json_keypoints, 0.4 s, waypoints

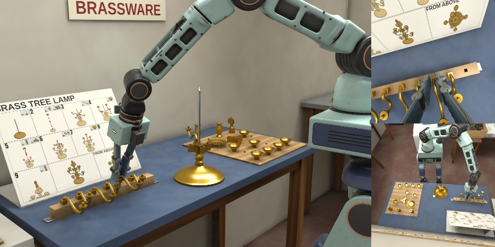R 555 394 58, 34 -3 -94, -8 -100 0, 13. Base. Camera -272 1116 460, 61 -76 -23, -78 -63 -1
{"arm": {"points": [514.2, 397.2, 171.0, 556.4, 410.1, 58.2, 553.6, 376.9, 58.3]}, "base": [0.0, 0.0, 0.000]}

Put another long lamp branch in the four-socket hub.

{"arm": {"points": [506.5, 383.7, 204.7, 548.5, 389.3, 91.9, 546.3, 369.0, 91.9]}}
